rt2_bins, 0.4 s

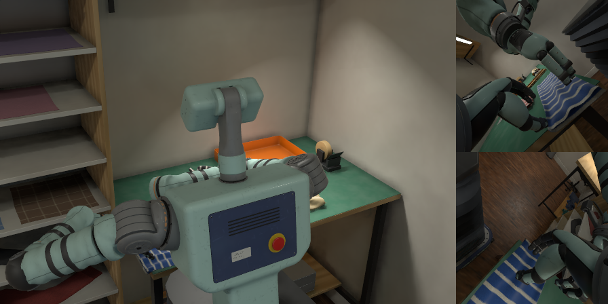R 342 86 55, -1 -36 -93, 0 93 -36, 45, tips 13 11 104, 18 68 105, 3 68 105. L 424 121 50, 0 -45 -89, 0 89 -45, 44, tips 13 -11 105, 18 -68 105, 3 -68 106. Base. Camera -855 539 1013, 78 -44 -44, -48 -87 2

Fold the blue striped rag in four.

0 127 157 122 89 127 128 112 128 128 128 128 128 128 128 128 128 126 136 125 97 128 128 115 128 128 128 128 128 128 128 128 128 128 128 128
